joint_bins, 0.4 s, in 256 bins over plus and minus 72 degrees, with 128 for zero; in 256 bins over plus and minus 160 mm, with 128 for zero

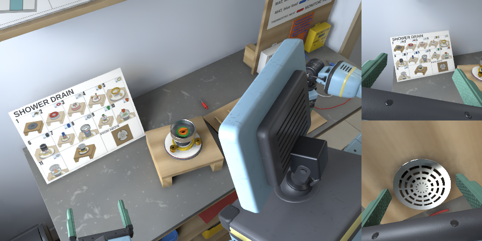R joints 130 91 -109 97 -91 83 -59, 397 -584 867, 0 0 -100, 91 -42 0, 109. L joints 35 47 47 143 -102 72 -7, 414 373 1180, 93 -36 -7, -36 -88 -29, 110. Torso joints 388. Base. Camera 18 448 1910, 49 -43 -76, -67 -74 -1

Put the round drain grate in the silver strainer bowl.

128 128 128 128 128 128 128 188 128 128 128 128 128 128 128 255 128 128 128 128
